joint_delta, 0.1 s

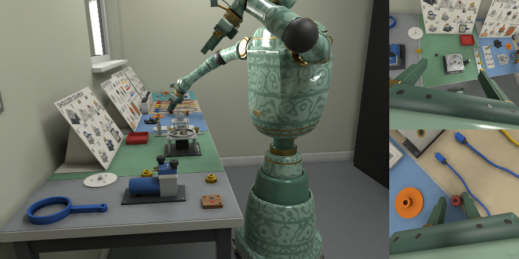R joints 15 83 -44 67 76 -33 -122, 375 -750 849, 37 -40 -84, -74 -67 0, 36. L joints 103 47 -60 130 119 -102 -96, 421 108 1250, 52 -41 -75, -55 -83 7, 110. Torso joints 357. Base. Camera 821 1164 1268, -29 -92 -28, -95 31 -3

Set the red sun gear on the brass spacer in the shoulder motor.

R500498500497496503501500 B500500500
